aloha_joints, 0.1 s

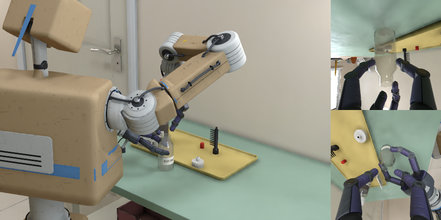R joints 130 44 -115 120 -67 19 27, 379 -249 140, 13 16 -98, -77 64 1, 37, tips 0 -26 146, 0 27 147. L joints 75 -7 -96 84 -18 -25 -7, 372 -247 76, 27 -84 -47, 95 31 0, 49, tips 0 32 146, 0 -33 147. Torso joints 417. Base. Camera -1236 -713 838, 90 26 -35, 28 -96 0
[1.311, -0.129, -1.679, 1.474, -0.310, -0.437, -0.119, 0.39, 0.000, 0.032, 0.146, 0.000, -0.033, 0.147, 2.272, 0.764, -2.001, 2.101, -1.175, 0.332, 0.478, 0.29, 0.000, -0.026, 0.146, 0.000, 0.027, 0.147, 0.417, 0.000, 0.000, 0.000]

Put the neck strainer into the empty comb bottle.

[1.310, -0.129, -1.680, 1.472, -0.308, -0.435, -0.121, 0.26, 0.000, 0.021, 0.143, 0.000, -0.017, 0.143, 2.253, 0.646, -1.983, 1.976, -1.218, 0.352, 0.668, 0.31, 0.000, -0.027, 0.146, 0.000, 0.027, 0.147, 0.417, 0.000, 0.000, 0.000]
